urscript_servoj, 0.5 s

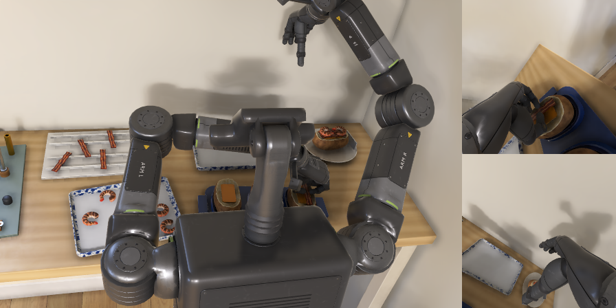R joints 133 31 -74 70 -98 103 -143, 560 -203 1227, 0 0 -100, 100 0 0, 96, tips 15 -12 123, 21 106 124, 4 106 125, -13 107 122, -28 104 102. L joints 109 -6 -89 96 82 -53 7, 353 -240 917, 23 -3 -97, 10 99 0, 3, tips 18 -33 107, 18 -58 108, 7 -44 68, -10 -41 60, -21 -41 54. Torso joints 186. Base. Camera -430 213 1732, 74 -22 -63, -19 -98 11
servoj([2.3182, 0.5478, -1.2861, 1.2139, -1.7076, 1.7932, -2.4982]) # right
rq_move(0) # right
set_thumb([0.015, -0.012, 0.123]) # right
set_index([0.021, 0.106, 0.124]) # right
set_middle([0.004, 0.106, 0.125]) # right
set_ring([-0.013, 0.107, 0.122]) # right
set_little([-0.028, 0.104, 0.102]) # right
servoj([1.9069, -0.1018, -1.5579, 1.6739, 1.4379, -0.9249, 0.1300]) # left
rq_move(247) # left
set_thumb([0.018, -0.033, 0.107]) # left
set_index([0.018, -0.058, 0.108]) # left
set_middle([0.007, -0.044, 0.068]) # left
set_ring([-0.010, -0.041, 0.060]) # left
set_little([-0.021, -0.041, 0.054]) # left
set_torso([0.186])
set_base([0.000, 0.000, 0.0000])

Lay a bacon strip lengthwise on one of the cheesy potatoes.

rq_move(242) # left
set_thumb([0.018, -0.031, 0.107]) # left
set_index([0.018, -0.060, 0.108]) # left
set_little([-0.021, -0.040, 0.054]) # left
